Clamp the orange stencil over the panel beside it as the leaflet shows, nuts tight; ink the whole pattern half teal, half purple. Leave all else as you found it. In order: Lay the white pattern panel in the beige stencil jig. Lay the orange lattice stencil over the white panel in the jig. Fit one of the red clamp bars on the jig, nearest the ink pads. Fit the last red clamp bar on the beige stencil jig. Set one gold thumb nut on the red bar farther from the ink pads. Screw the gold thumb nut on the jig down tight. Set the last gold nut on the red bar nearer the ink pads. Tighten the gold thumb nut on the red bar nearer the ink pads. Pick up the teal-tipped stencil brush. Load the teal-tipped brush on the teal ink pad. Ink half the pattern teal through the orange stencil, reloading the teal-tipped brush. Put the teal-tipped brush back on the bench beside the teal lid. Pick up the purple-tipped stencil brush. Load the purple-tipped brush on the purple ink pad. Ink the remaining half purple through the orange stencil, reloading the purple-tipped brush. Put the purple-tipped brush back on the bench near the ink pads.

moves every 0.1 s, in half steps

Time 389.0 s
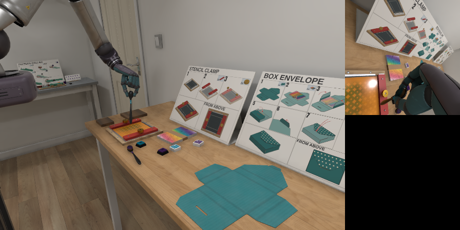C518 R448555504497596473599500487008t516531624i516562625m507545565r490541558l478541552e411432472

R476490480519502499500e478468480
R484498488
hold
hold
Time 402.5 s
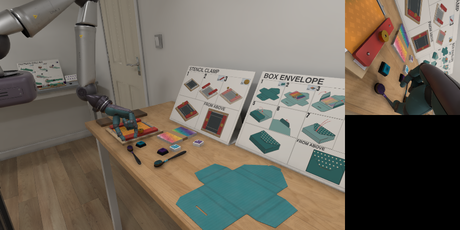C518 R450586455524582448591500542019t515523624i515570626m506544574r490540566l479539560e425454477

R491552512
R493550511
R495542505
R498532501
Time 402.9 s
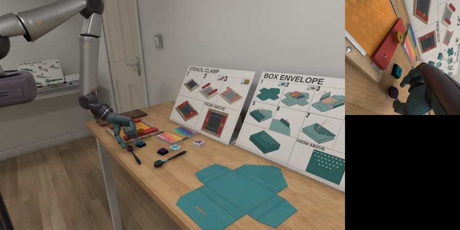C518 R449595457524582448591500542019t515523624i515570626m506544574r490540566l479539560e427464481

R498522500
R499514498
hold
hold
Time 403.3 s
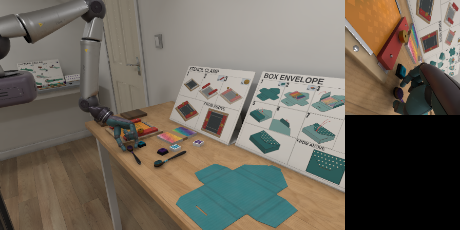C518 R449598457524582448591500542019t515523624i515570626m506544574r490540566l479539560e427467482

R500500498
Rt500505500i500495500
hold
R499500498i500494500
Rt500504500i500494500
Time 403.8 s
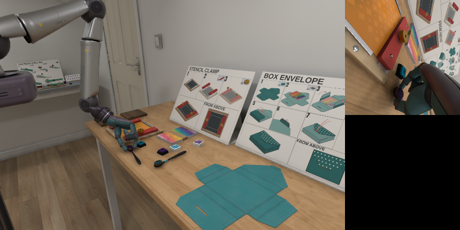C518 R449598457524582448591500542011t515528624i516565626m506544574r490540566l479539560e427468482

Rt500504500i500494500
Rt500504500i500494500
Rt500500499i500497499m500500499
Ri500498499r500500499l500501499
